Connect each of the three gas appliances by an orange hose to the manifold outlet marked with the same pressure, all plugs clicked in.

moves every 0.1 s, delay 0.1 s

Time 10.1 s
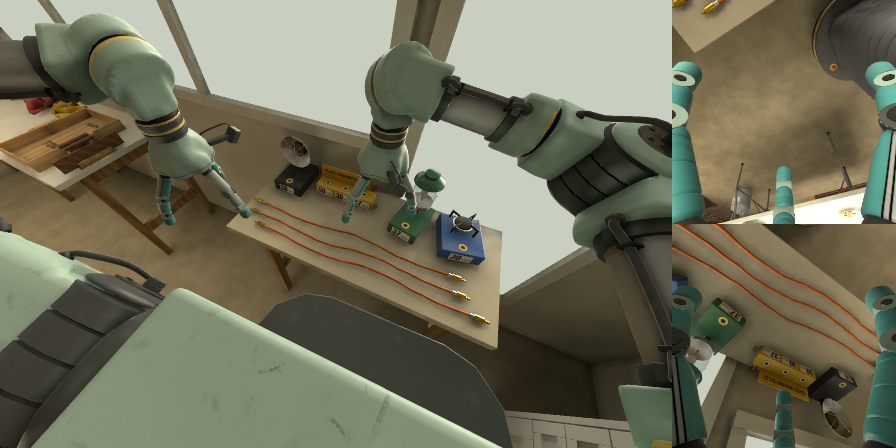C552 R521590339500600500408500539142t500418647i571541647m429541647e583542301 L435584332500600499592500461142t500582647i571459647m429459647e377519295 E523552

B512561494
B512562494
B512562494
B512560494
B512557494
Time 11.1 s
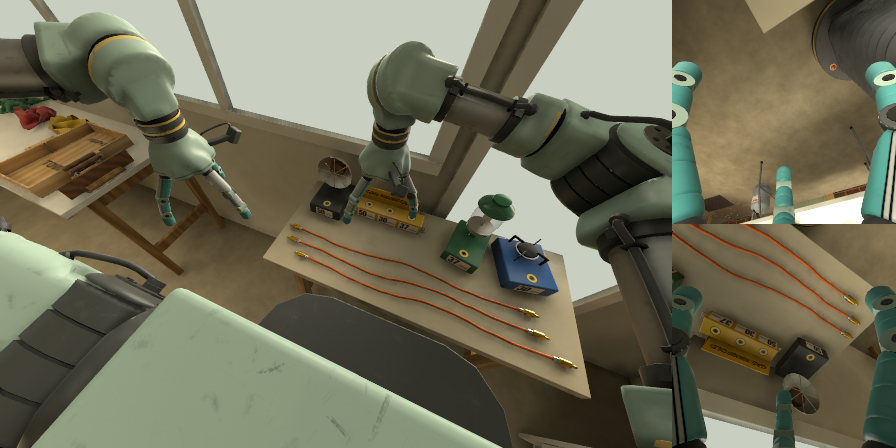C552 R522590338500600500408500539142t500418647i571541647m429541647e583542301 L436584331500600499592500461142t500582647i571459647m429459647e376518296 E523552

B503518498
B502510499
hold
hold
hold
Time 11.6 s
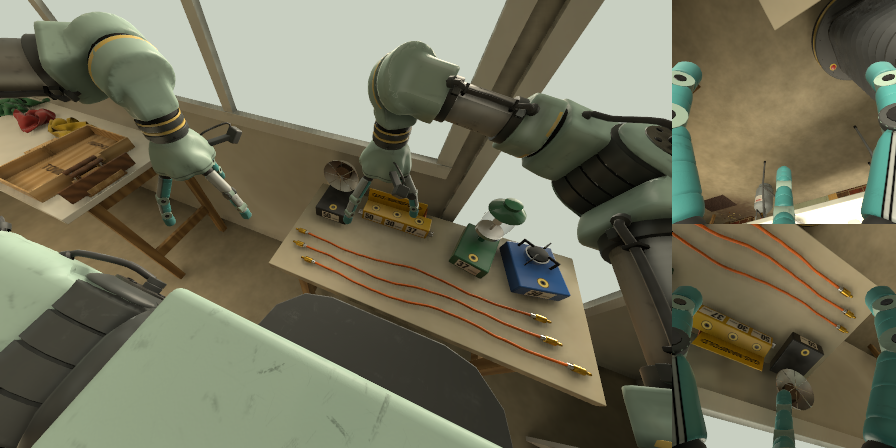C552 R522590338500600500408500539142t500418647i571541647m429541647e582542302 L436584331500600499592500461142t500582647i571459647m429459647e376518296 E523552

L500499499
hold
hold
hold
hold
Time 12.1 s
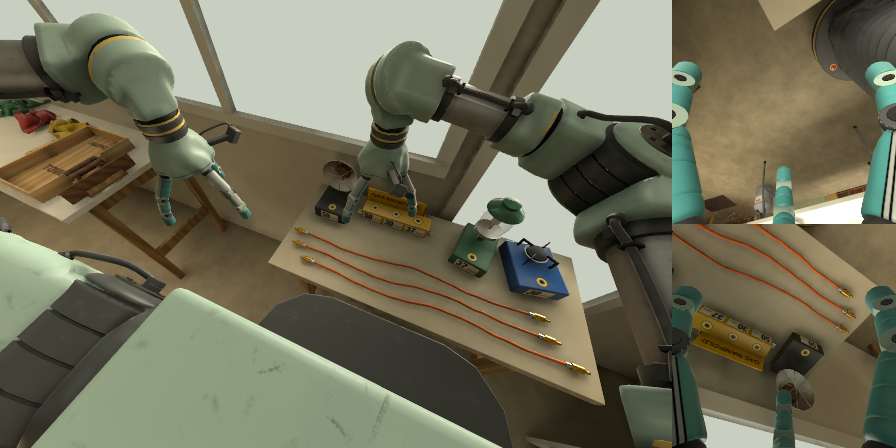C552 R521590339500600500408500539142t500418647i571541647m429541647e581542302 L435584332500600499592500461142t500582647i571459647m429459647e375519296 E523552

hold
E496499
E476495
E447490
E421485
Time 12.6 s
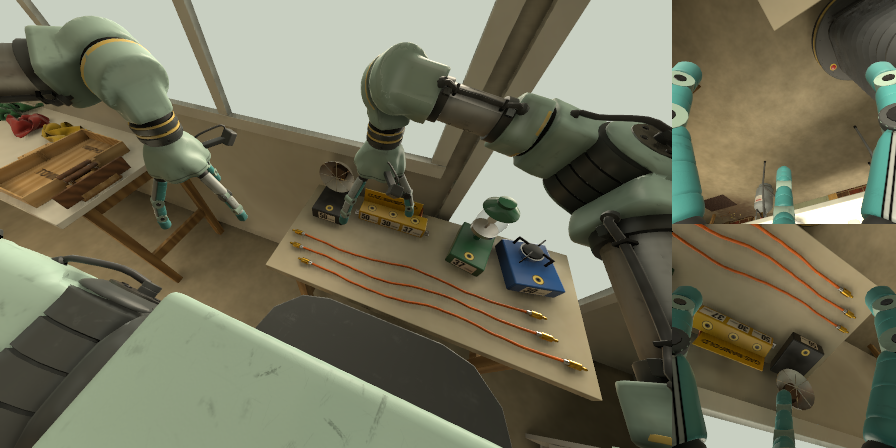C551 R514590340500600500406500533142t500418647i571541647m429541647e576542307 L429584327500600499595500467142t500582647i571459647m429459647e371519288 E519552

E412483
E428486
hold
hold
hold
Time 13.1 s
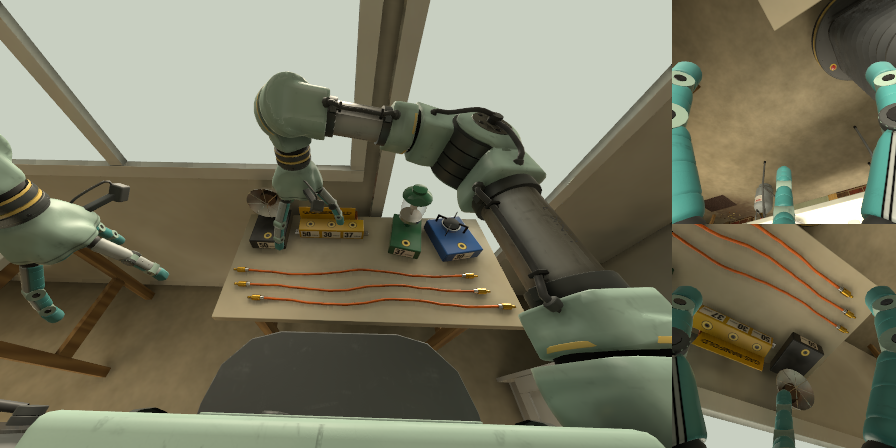C548 R479592338500600500400500501142t500418647i571541647m429541647e548543327 L403585298500600499600500500142t500582647i571459647m429459647e360520242 E500548

hold
hold
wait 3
L503499499500499498500
L506501499500499496500e499503501
L512503499500497492500e497506499
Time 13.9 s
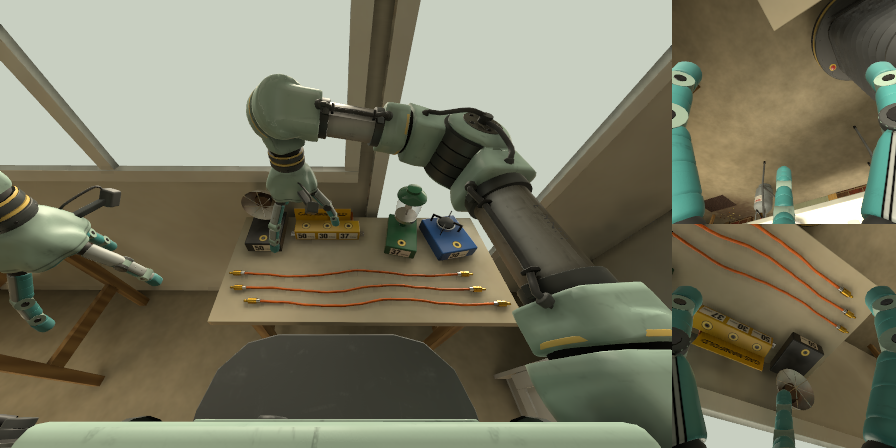C548 R479592338500600500400500500142t500418647i571541647m429541647e548543327 L403585297501600499600499501142t500582647i571459647m429459647e360520241 E500548

L517504499501496489500e497508498
L524505499501494484500e496512497
L530504500501493480500e495515496
L536503501500491476500e494518496
L541500504500489472500e494521497
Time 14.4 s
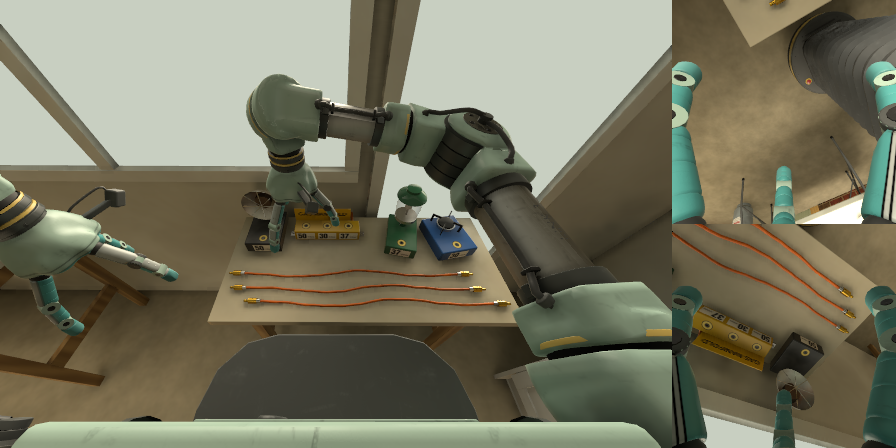C548 R479592338500600500400500500142t500418647i571541647m429541647e548543328 L412587298522598501597478508142t500582647i571459647m429459647e359525240 E500548

L546496507500486468500e493525496
L550491511499484464500e493528498
L552484514498481461500e493530498
L552478519496479458500e494533502
L550471524494476456500
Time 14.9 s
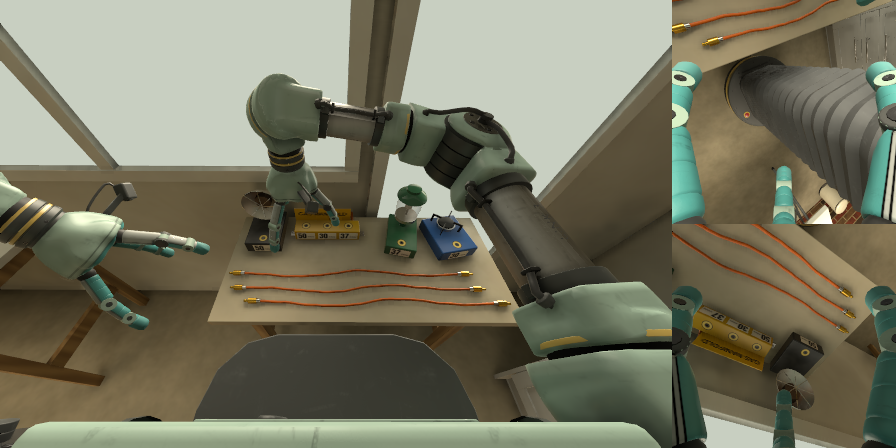C548 R479592338500600500400500500142t500418647i571541647m429541647e548543328 L432584303563578509573438528142t500582647i571459647m429459647e356534239 E500548

L546466530491474454500
L539461536488472453500
L531460543484471452500
L522461548481470453500
Re498501499 L514467552477470454500e501540520
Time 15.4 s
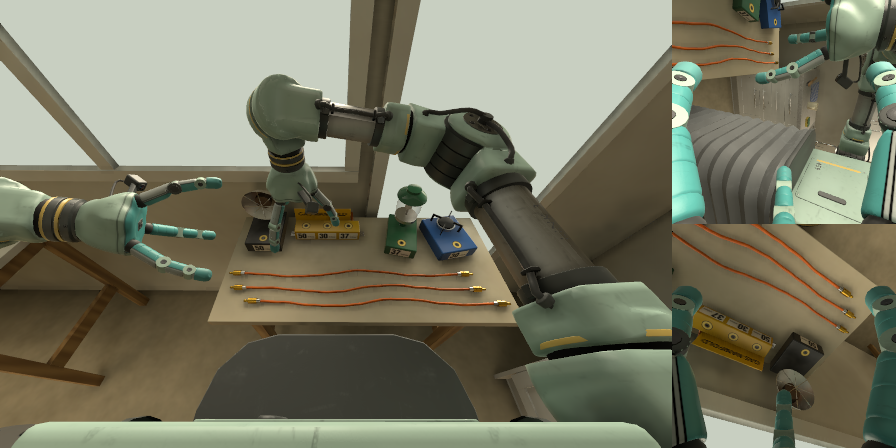C548 R479592338500600500400500500142t500418647i571541647m429541647e548543328 L447569318590532529511418556142t500582647i571459647m429459647e355547242 E500548

L507474555473470456500e502537522
L501484557470470458500e504533526
L497495557467471462500
L495509556464472466500
L495520552463474469500
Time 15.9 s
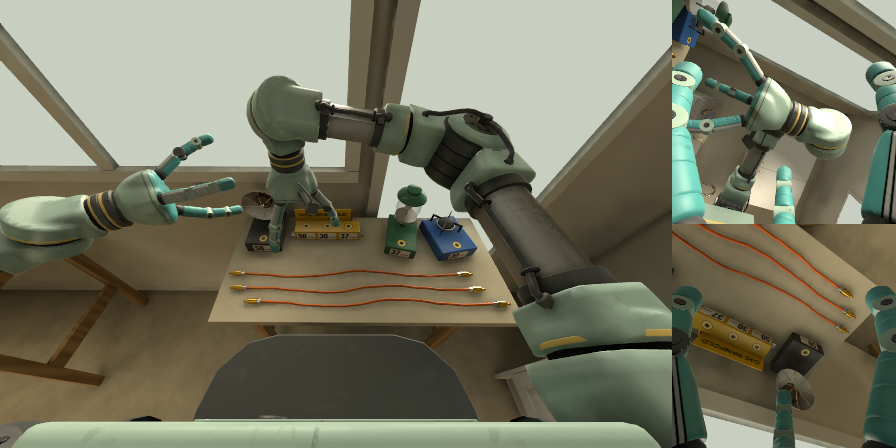C548 R479592337500600500400500500142t500418647i571541647m429541647e548543327 L447563340581501558448457574142t500582647i571459647m429459647e356559250 E500548

L497530547462475473500
L499538540462477477500e510516532
L501545532463480482500e510514530
L503549524464482486500e510511529
L505551517466484490500
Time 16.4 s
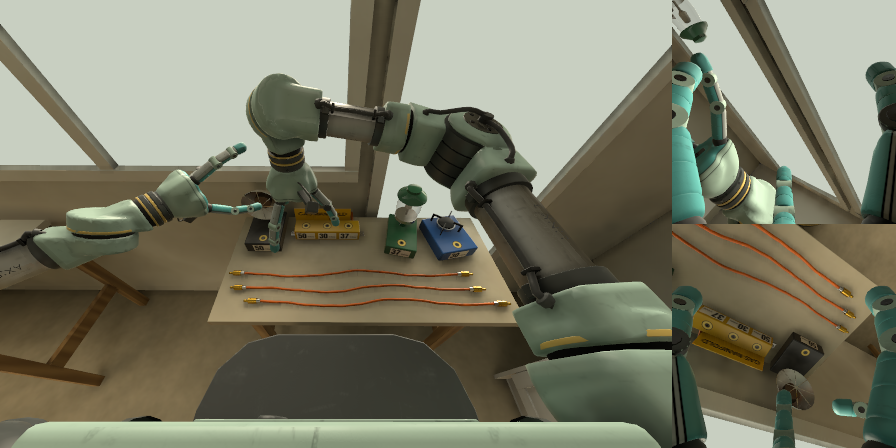C548 R479591337500600500400500500142t500418647i571541647m429541647e548543327 L446575356564510576423508563142t500582647i571459647m429459647e359565259 E500548

L506549510468486493500
L506546505470487495500
L506542501474489497500
L505537498477491499500e508500520
L505530496481493500500e507499517
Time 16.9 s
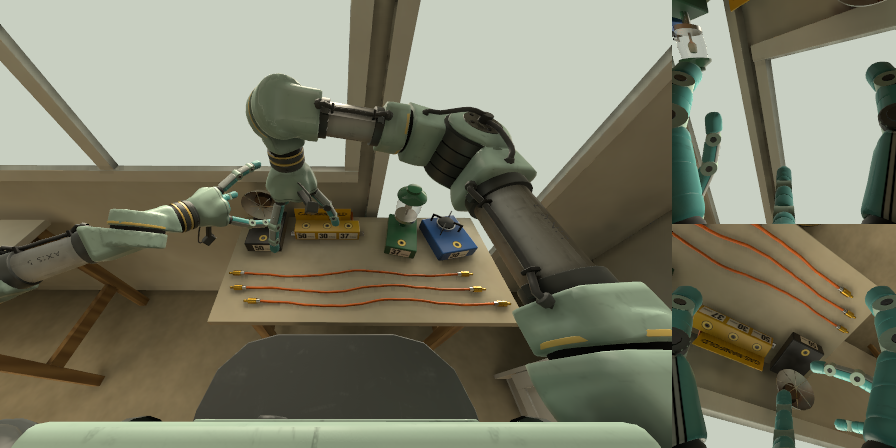C548 R478591337500600500400500500142t500418647i571541647m429541647e548543327 L447596360551539577415539537142t500582647i571459647m429459647e363568270 E500548

L504523495485495501500e505496514
L503516495490496501500
L502510496494498501500
L502505497497499500500
hold
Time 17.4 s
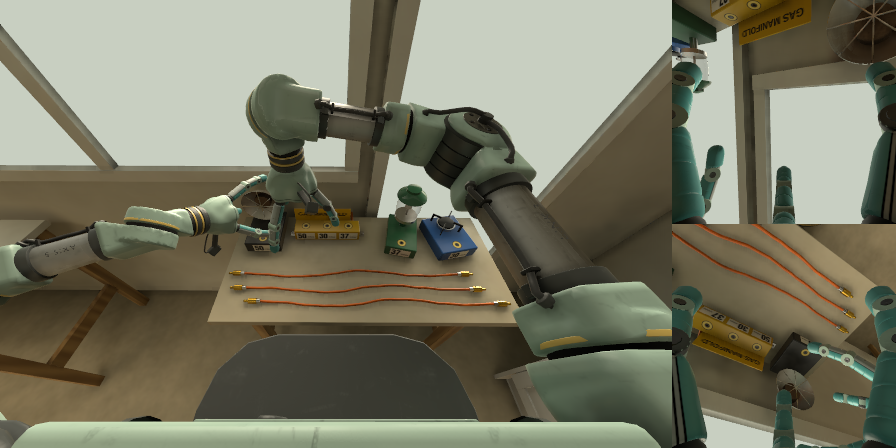C548 R478592337500600500400500500142t500418647i571541647m429541647e548543327 L447604358547550573414543527142t500582647i571459647m429459647e364567273 E500548

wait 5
L502497498
L503496497
hold
L502497498
hold
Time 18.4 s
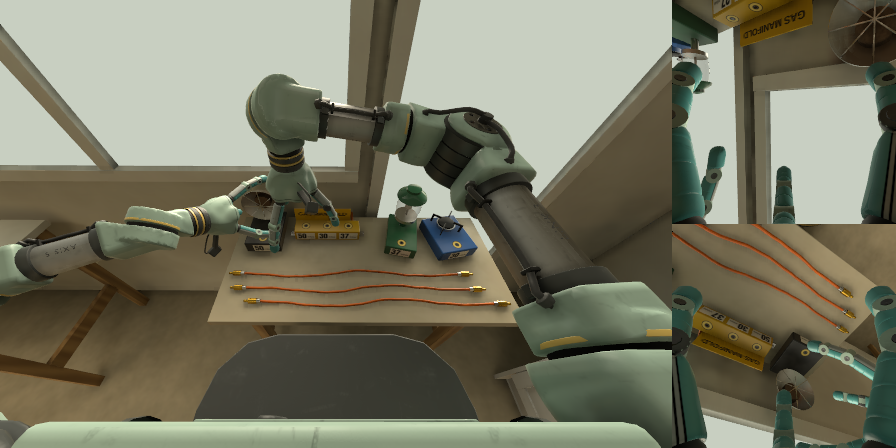C548 R478592337500600500400500500142t500418647i571541647m429541647e548543327 L448603358547550573414543526142t500582647i571459647m429459647e364567273 E500548

hold
R514504499500500499500t500508500i493496500m507496500 L499502497499499502500t500492500i493504500m507504500
R529509500500500498500t500512500i490494500m510494500 L497506496498499504500t500488500i489506500m511506500
R546515500500500496500t500511500i490494500m510494500 L494510494496498506500t500489500i490506500m510506500
R557518501500500496500t500509499i491495499m509495499 L493512493495498508500t500491500i491505500m509505500
R564521501500500495500t500506500i491495500m509495500e550514498 L492513493494497509500t500494500i490506500m510506500
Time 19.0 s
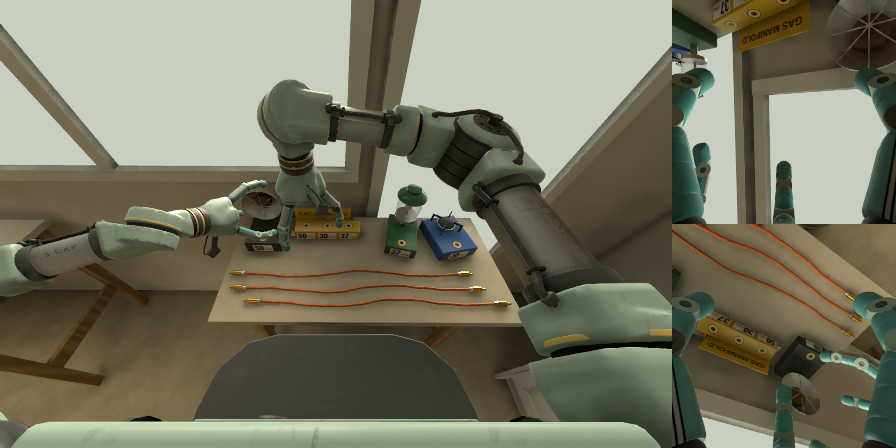C548 R487594338502600500400502500124t500430647i560535647m440535647e557544328 L447605357544553572412540524124t500570647i560465647m440465647e364567274 E500548

R566523501500500494500t500505500i491495500m509495500e550516496 L492515492493497510500t500495500i490506500m510506500
R567523501500500493500t500505500i490494500m510494500e548519494 L491516492492496511500t500495500i491505500m509505500
R566523501500500492500t500507500i490494500m510494500 L491516492492496512500t500493500i490506500m510506500
R566524502500500492500t500508500i490494500m510494500 L491516492492496513500t500492500i490506500m510506500
R566525502500500491500t500508500i490494500m510494500 L491517493491496514500t500492500i490506500m510506500
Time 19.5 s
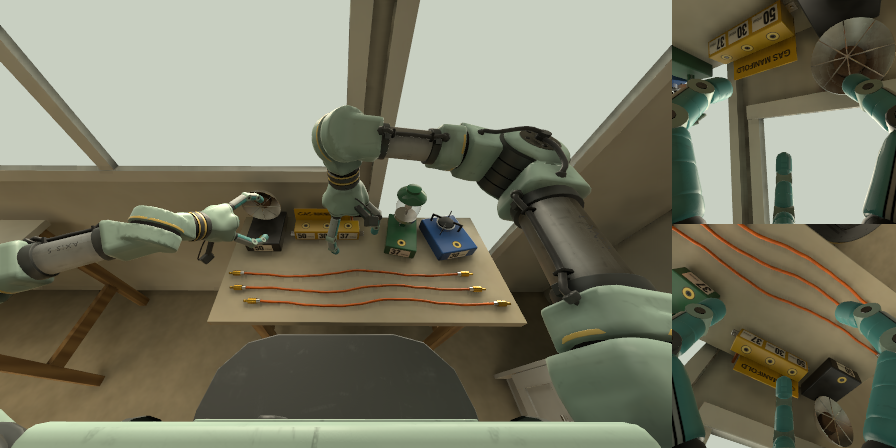C548 R509603339509600500400509500099t500438647i548528647m452528647e572550326 L443612355534564569407531518100t500562647i548472647m452472647e364566275 E500548

R566526502500500491500t500508500i490494500m510494500 L492518493490495515500t500492500i490506500m510506500
R566526502500500490500t500508500i490494500m510494500e541516485 L492518494489495516500t500492500i490506500m510506500
R565527502500500490500t500509500i489494500m511494500e538520484 L492519494489494517500t500492500i489506500m511506500
R565528502500500489500t500511500i489494500m511494500 L492520494488494517500t500491500i489506500m511506500
R564528502500500488500t500512500i489494500m511494500 L492520494488494518500t500488500i489506500m511506500
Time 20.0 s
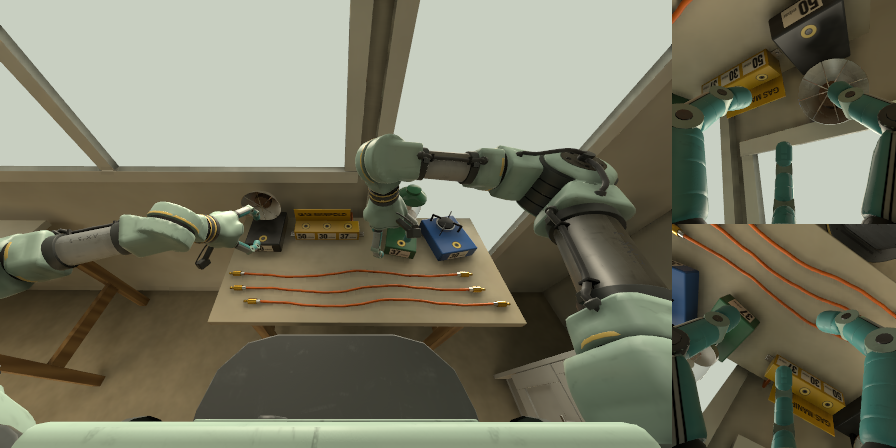C548 R534613340521598500402521500069t500451647i534519647m466519647e590555321 L438620353517578561401514509069t500550647i534481647m466481647e368566282 E500548

R563528502500500488500t500512500i489494500m511494500 L492521495487494519500t500488500i489506500m511507500
R560529502500500488500t500512500i495497500m505497500 L493521495487493520500t500487500i495503500m505503500
R557528502500500488500t500513500i495497500m505497500e523520484 L493521496487493520500t500487499i495503499m505503499
R554528503500500487500t500513500i497498500m503498500e517523486 L494521496487493521500t500487499i497502499m503502499
R551528503500500487500t500504498i492496497m508496497e514523487 L494522497487494520500t500496499i493504498m507504498
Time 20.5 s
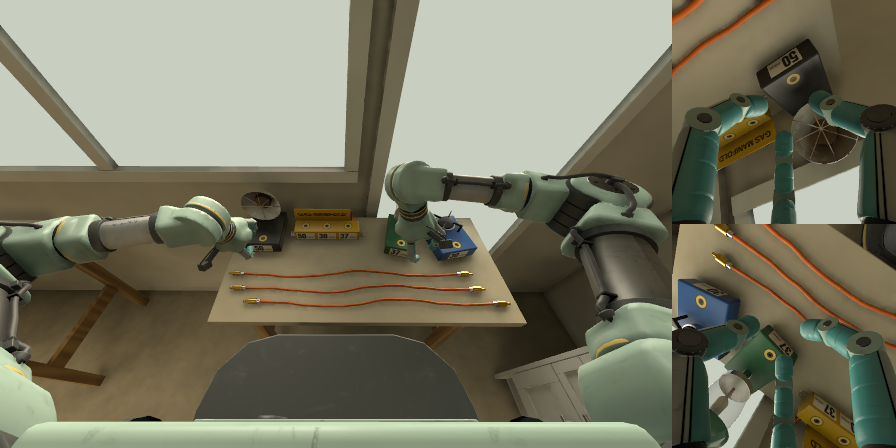C548 R560625342537593500407537500036t500471647i521512647m479512647e603563313 L434629350489588546401488499036t500530647i521488647m479488647e378566296 E500548

R548528503500500487500t500514494i479488489m521488489 L495522497486494520500t500486494i479512489m521512489
R545528502500500488500t500504499i496497498m504497498 L495522498487494520500t500497500i499501500m501500500
R543528502500500488500t500513496i489493494m511493494 L495523498487493520500t500488496i488507494m512507494
R540528503500500488500t500495503i511506505m489506505 L495523499487493520500t500504503i511494505m489494505
R537528503501500487500t500496503 L496524499487493520500t500502502
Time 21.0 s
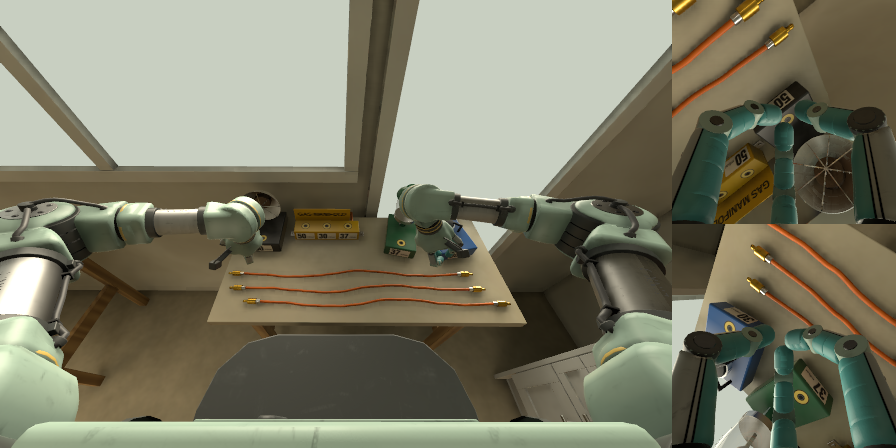C548 R578637343552586500414552500006t500485643i508504641m492504641e607571308 L431638349462588528408462496009t500517644i509495642m491495642e392567308 E500548

R534529503501500487500 L496525500487493520500t500505503
R531530503501499487500 L497527500487494520500i505497502m495497502
R529531504500499488500i502501501m498501501 L497529501487494520500
R525533504500499489500 L498531501488494518500
R521534505500500491500e488532495 L498532502489495516500
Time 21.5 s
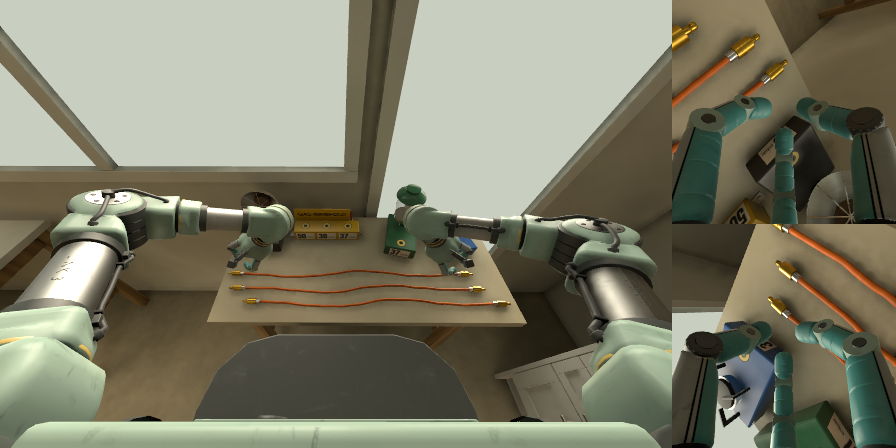C548 R590647345564577500423564500026t500479647i518510646m482510646e606578306 L428648349440580510420440497026t500521646i518490646m482490646e406570316 E500548

R514532504501500494500 L498531502
R509528503501500496500 L498527503496498506500
R504518502 L498518501
L499509500
hold
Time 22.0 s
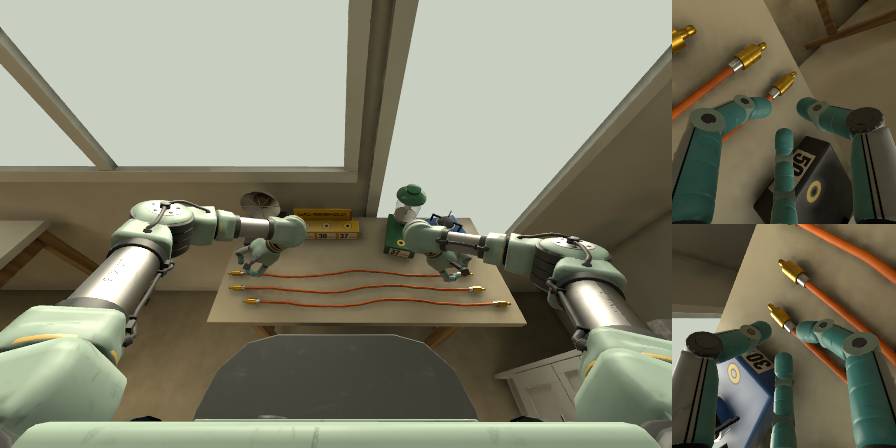C548 R597660347571571500429571500027t500478647i519510646m481510646e603588304 L427659350429570499430429500027t500522646i519489646m481490646e419580319 E500548

hold
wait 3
R499498498 L499499499
R499497497 L498499499
hold
hold
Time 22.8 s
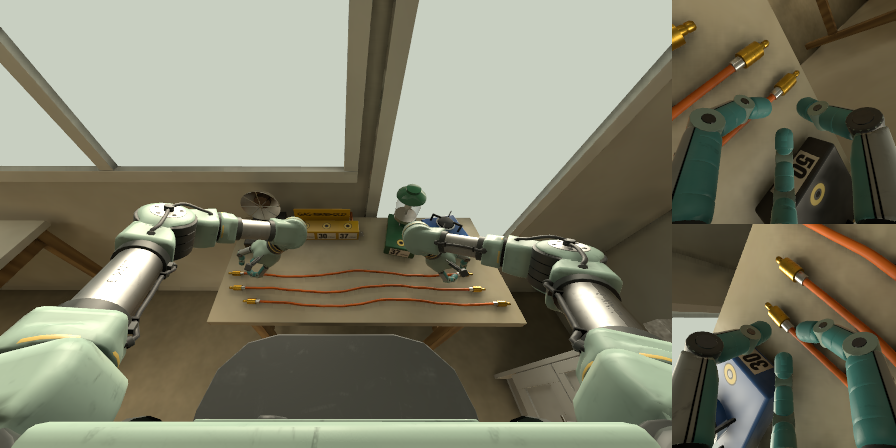C548 R597660347571571500429571500027t500478647i519510646m481510646e603588304 L427660350429570499430429500027t500522646i519489646m481490646e419580319 E500548

hold
hold
R503505503500498500500 L495506498
R507512506500495500500 L490513498
R511519507499493500500 L486520497
R512521506499491500500 L485521498501501500500
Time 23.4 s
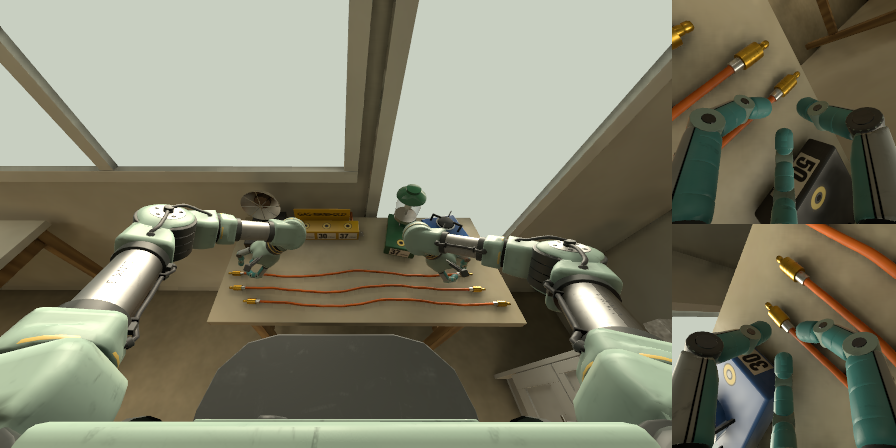C548 R597661348571571501429571499027t500478647i519510646m481510646e603589304 L426662350429570499430429500027t500522646i519489646m481490646e418581318 E500548

R511519504500492500500 L488519498
R508517502 L492516498
L495510499
R502505499
L499501499
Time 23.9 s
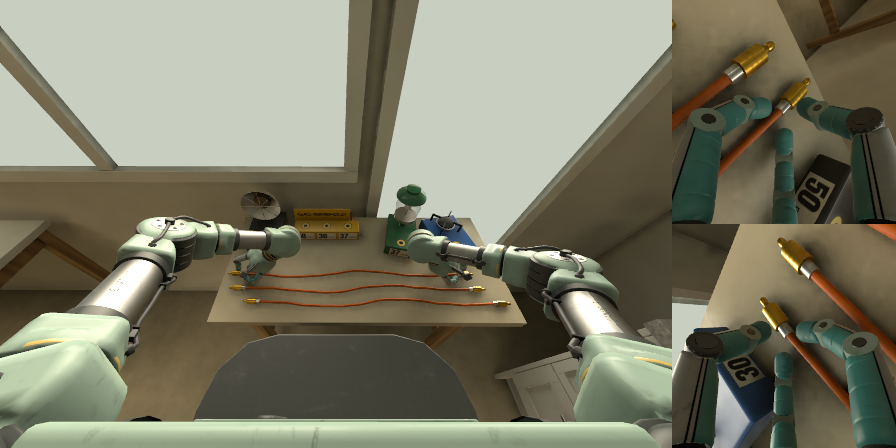C548 R601669350570571507430571492027t500478647i519510646m481510646e603593301 L422669350429570500430429500027t500522646i519489646m481490646e417587315 E500548

hold
hold
hold
R499500499t500506499i496498500m504498500 L500500498t500495500i496502500m504502500
R499501499 L501501497
R499502499t500506500i496498500m504498500 L501502497t500495500i496502500m504502500
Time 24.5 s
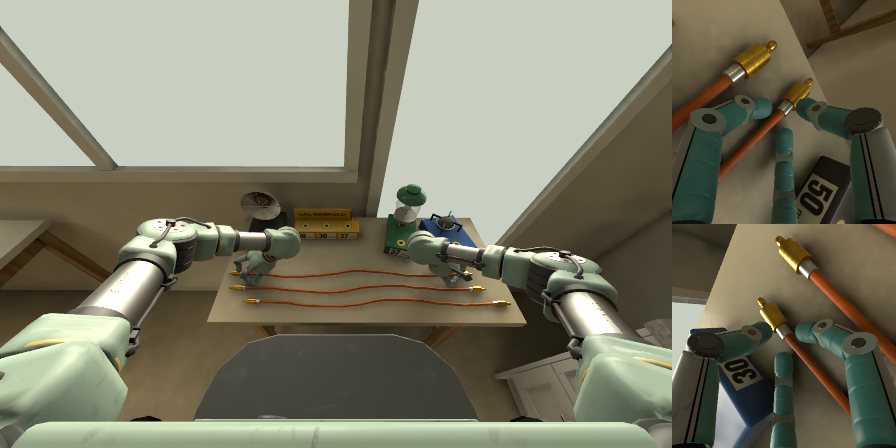C548 R602670350570571507430571492023t500481647i517510646m483510646e603593301 L422670350429570500430429500023t500519647i517490647m483490647e417587315 E500548

R499502499t500504500i496498500m504498500 L501502498t500495500i496502500m504502500
Rt500504500i496498500m504498500 L500502498t500495500i496502500m504502500
R500502498t500505500i496498500m504498500 L500502499t500495500i496502500m504502500
Rt500505500i496499500m504499500 Lt500495500i496502500m504502500
Rt500499500i496499500m504499500 Lt500497500i496502500m504502500
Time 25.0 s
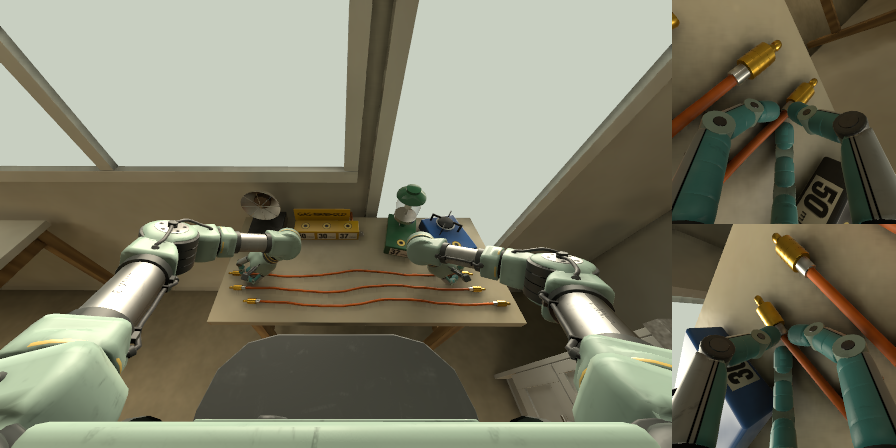C548 R601671350570571508430571492009t500488647i512506646m488506646e602594301 L422671350429570500430429500010t500512647i512494646m488494646e418588315 E500548

Ri496499500m504499500 Lt500501500i496502500m504502500
Rt500499499i495498500m505498500 Lt500501499i495502500m505502500
Ri495499500m506499500 Lt500500499i494502499m506502499
Ri499501500m506499500 Li493502499m503500499
R501497499t500506497i490497495m509497495 L499497498t500495498i493502496m507502496
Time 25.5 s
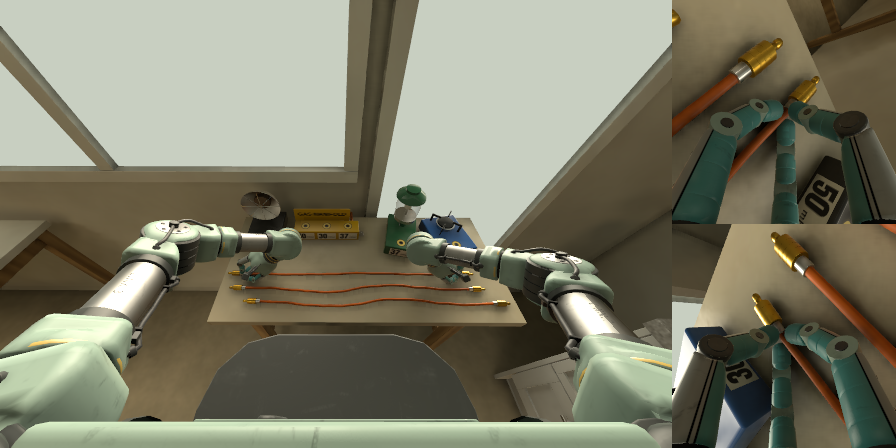C548 R601671350570571508430571492008t500486647i511503648m490503648e602594301 L423671350429570500430429500008t500513647i511496648m489496648e418588315 E500548

R501493499t500507498m510497495 L498493498t500493497i490503494m510503494
R500487498t500506498 L499487499m511503495
R499480499i489497495m509497495 L500480499t500495498
R498473499 L502473498
R497468499t500503498i488496494m510496494 L502468498i490504495m511504495
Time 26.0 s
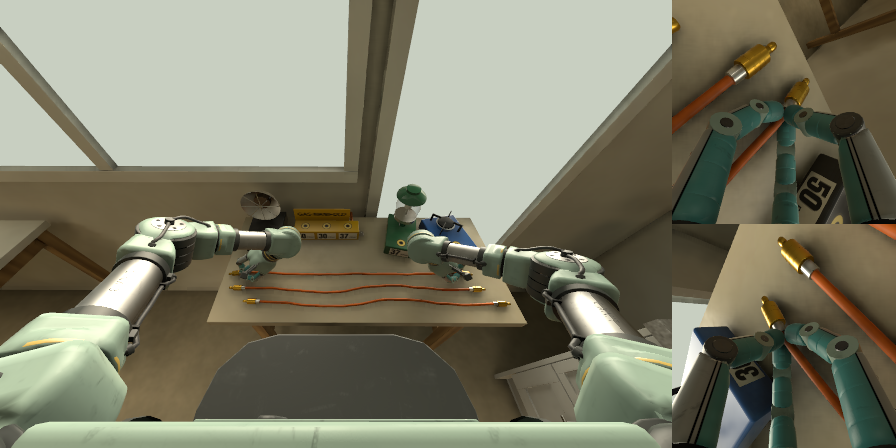C548 R601667350570571507430571492004t500492645i511503647m491503647e603593301 L423668349429570500430429500004t500508645i510497647m490496647e417586315 E500548

R496466499i487496494m512496494 L503466498t500496498i489504494m512504494
R496467499t500505498i486495493m513495493 L503467499i488505493m513505493
R497476499i485495492m514495492 L502476499t500494497i486505492m514506492
R498485499t500506497i484494491m515494491 Li485506492m515506492
Rt500507497i483493491m516494491 Lt500493496i485506491m516507491
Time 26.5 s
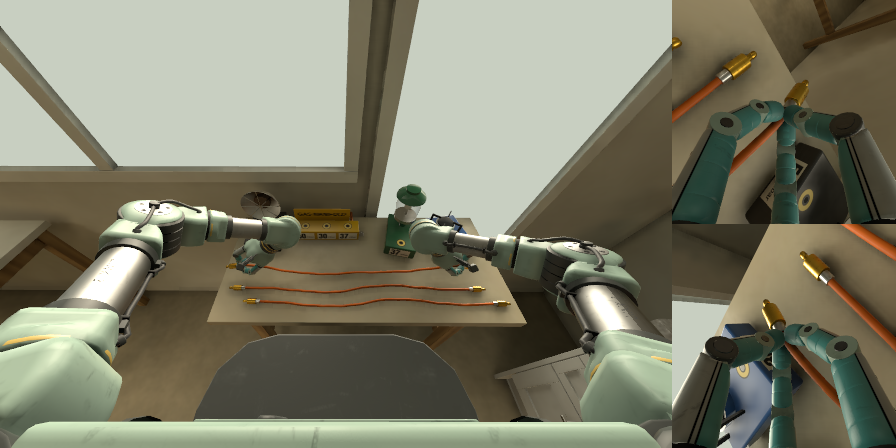C548 R600657350570571508430571492003t500492645i510503647m491503647e607587302 L424657349429571501429429500003t500508645i510497647m490497647e414577318 E500548

Rt500508496i482493490m517493490 Lt500492496i484507490m517507490
Rt500508495i481492489m518492489 L500498499t500491495i483508489m518508489
Rt500509495i480492488m519492488 Li482508489
Rt500510494i479491487m520491487 Lt500490494i481509488m520509487
Rt500511494i479491486m521491486 Lt500494497i486506492m514506492
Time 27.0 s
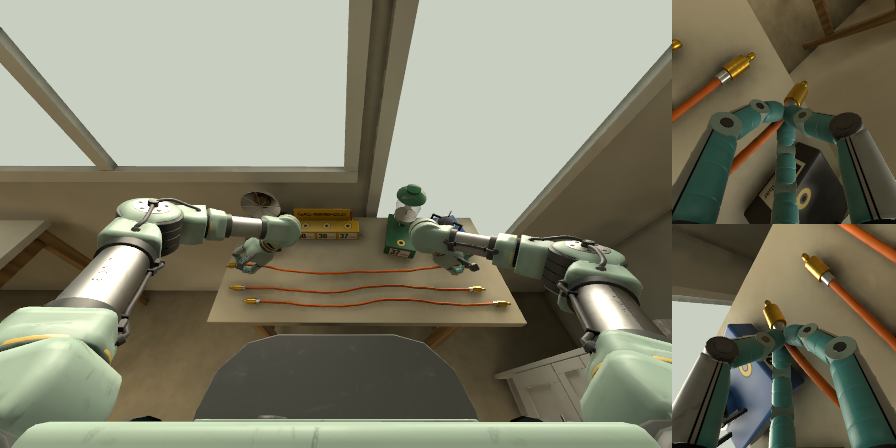C548 R600656350570571507430571492002t500493645i510503647m491502647e607586302 L424656349429570500430429500002t500508645i510497647m490497647e414577318 E500548

Rt500512493i478490485m522490485 Lt500498499i491503496m509503496
Ri477490485
Rt500509495i481492488m519492488 Lt500497499i489503495m511503495
Rt500505498i486495493m514495493 Lt500496498i488504494m512504494
Rt500501500i490497496m509497496 Lt500495497i487505493m513505493
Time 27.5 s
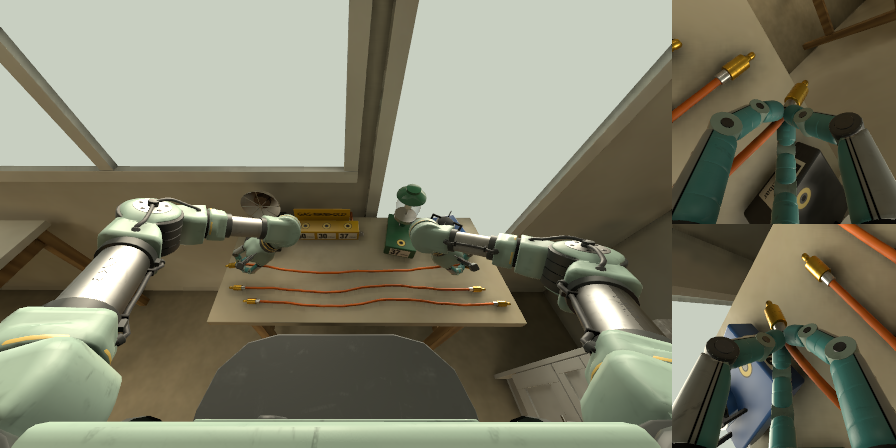C548 R600656350570571507430571492001t500493645i509503647m491502647e607586302 L424656349429570500430429500003t500508645i510497647m490497647e414577318 E500548

R498494498500500501500t500502499i490497495m510497495 L502494498500499499500t500494497i486506492m515506492
R494482496502502503500t500504498i487496494m512496494 L512482498502498496500t500493496i485506491m516506491
R488469495504505506500i486495493m513495493 L523469498504495493500t500492496i484507491m517507490
R483460493506510511500t500506497i485494492m514494492 L536460499506492489500i483507490
R478458493508513514500i484494491m515494491 L545459501507490486500t500490495i482508489m518508489
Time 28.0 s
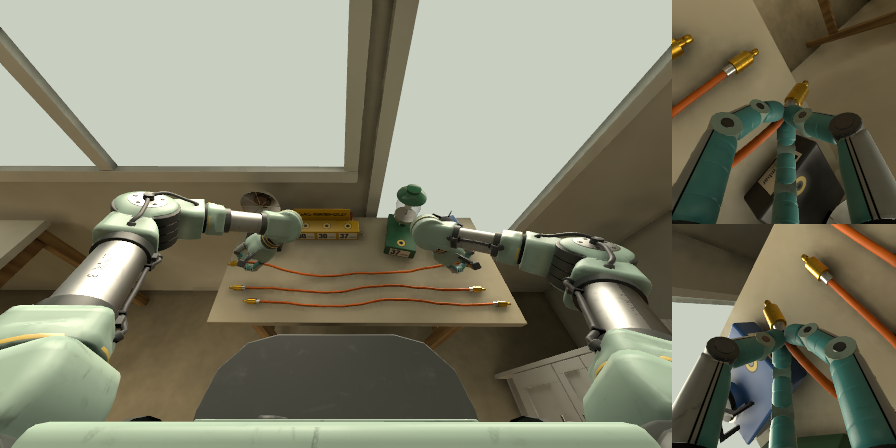C548 R597649349567574507426567497002t500492645i510503648m491503647e609582302 L429650349433574500426433495002t500508645i510497647m490497647e414571320 E500548

R477461494509515517500t500507496i483493490m516493490 L551462505508488483500t500490494i481508488m519509488
R475465496510516518500t500508496i482493490m517493490 L553466508509487482500t500489494i480509487m520509487
R475470497510516518500t500509495i481492489m518492489 L554470511510487482500t500490494i481508488m519508488e513485506
R475474499510517518500i480492488m519492488 L553474512510487482500t500494497i486505493m514505492
R475477500510516518500t500510494i479491487m520491487 L552477514510487482500t500498499i490503496m509503496
